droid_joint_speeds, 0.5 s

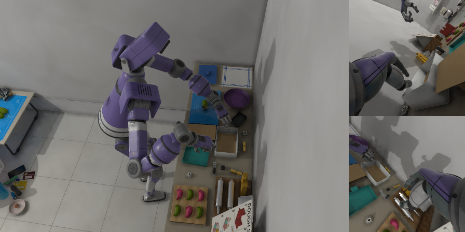R joints -8 53 58 133 72 -95 10, 309 -420 302, 0 0 -100, 100 0 0, 40, tips 15 19 124, 24 74 125, 6 74 125, -10 41 66. L joints 72 8 -93 46 8 39 35, 528 -160 83, 30 -69 -66, 7 70 -71, 4, tips 15 -33 124, 15 -61 126, 6 -44 75, -10 -40 66. Torso joints 496. Base. Camera 74 -1239 1631, 8 62 -78, 98 -19 -5

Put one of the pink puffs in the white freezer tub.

[-0.16, -0.35, -0.08, -0.14, -0.29, 0.26, -0.32, 0.58, 0.000, 0.000, 0.000, 0.000, 0.002, 0.000, 0.000, 0.000, 0.000, 0.000, 0.000, 0.000, 0.39, 0.29, -0.32, 0.71, -0.12, -0.65, 0.28, 0.95, 0.000, 0.000, 0.000, 0.000, 0.000, 0.000, 0.000, 0.000, 0.000, 0.000, 0.000, 0.000, 0.000, 0.000, 0.000, 0.000]
